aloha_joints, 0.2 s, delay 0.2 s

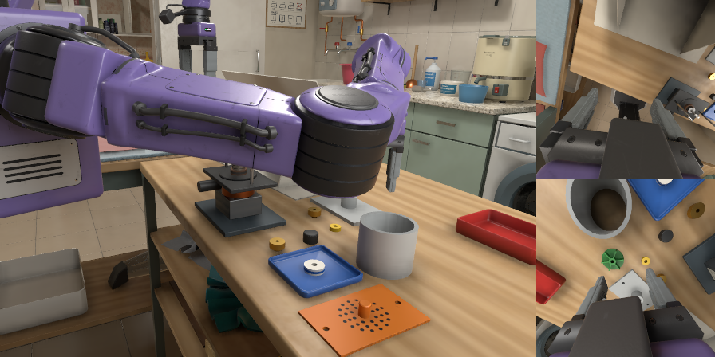R joints 72 58 117 93 -54 -127 -147, 537 -332 101, 1 0 -100, -69 72 0, 70. L joints 155 19 34 95 -4 -89 61, 490 145 259, 0 0 -100, 0 -100 0, 94. Torso joints 672. Base. Camera -65 -711 328, 65 70 -31, 74 -68 2
[2.698, 0.324, 0.595, 1.651, -0.062, -1.556, 1.071, 1.00, 1.251, 1.017, 2.046, 1.622, -0.948, -2.211, -2.571, 0.74, 0.672, 0.000, 0.000, 0.000]

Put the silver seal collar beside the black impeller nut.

[2.699, 0.325, 0.595, 1.652, -0.062, -1.556, 1.070, 1.00, 1.577, 0.960, 1.891, 1.837, -0.558, -2.415, -2.235, 0.51, 0.672, 0.000, 0.000, 0.000]
